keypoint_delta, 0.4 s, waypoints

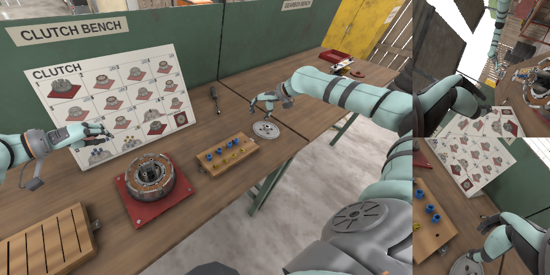R 227 423 554, -1 100 0, -74 -1 67, 42, tips 12 12 105, 20 67 106, 5 67 105. L -260 356 338, 42 70 58, -71 65 -27, 5, tips 13 -27 105, 13 -52 106, 6 -37 62. Base. Head -29 41. Camera 551, 3 71 70, 100 -5 0

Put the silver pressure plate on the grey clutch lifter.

R562548542509499499499500502t500500500i500500500m499501500 L500500500497503499503497502t500500500i500500500m500500500 B500500500
